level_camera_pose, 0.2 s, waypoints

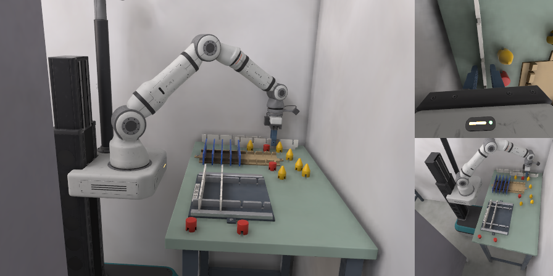R 299 428 1482, 0 100 0, -5 0 -100, 25. Camera 458, 1 27 96, 100 -2 0
R575607620500600500495500400025

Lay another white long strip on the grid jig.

R575607620500600500495500400000
